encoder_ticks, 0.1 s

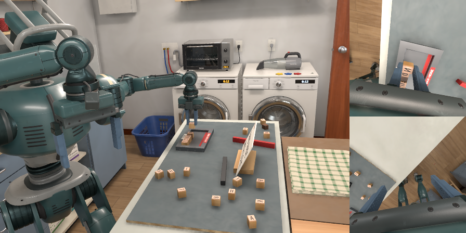R joints 126 13 -103 71 -56 98 -124, 478 -44 1174, 0 0 -100, 0 -100 0, 110. L joints 98 142 -91 102 85 -95 83, 35 642 936, 0 -1 -100, 84 55 -1, 25. Torso joints 377. Base. Camera 1075 -293 1456, -74 59 -33, 64 76 -7
3483,2196,876,2853,1415,3164,639,110,3161,3664,1012,3208,3013,962,2991,25,377,0,0,2048

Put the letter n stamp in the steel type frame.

3483,2197,876,2853,1415,3164,638,110,3162,3666,1005,3225,3007,968,3005,19,377,0,0,2048
